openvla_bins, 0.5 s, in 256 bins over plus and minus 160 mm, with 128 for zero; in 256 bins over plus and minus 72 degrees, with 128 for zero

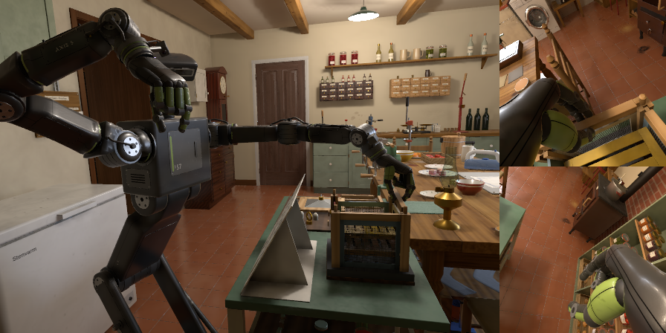R -157 -82 674, 4 98 17, 87 5 -49, 22, tips 15 21 124, 15 72 125, 6 43 74, -10 40 66, -21 39 60. L 460 93 1033, -2 100 -8, -97 0 23, 12, tips 15 -32 125, 24 -59 126, 6 -59 126, -10 -40 64, -22 -39 58. Base. Camera 514, -4 -98 -17

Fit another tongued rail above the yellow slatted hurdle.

128 128 128 128 128 128 57 128 128 128 128 128 128 128 128 128 128 128 128 128 128 128 128 134 128 128 128 128 22 128 128 128 128 128 128 128 128 128 128 128 129 128 128 129 128 128 128
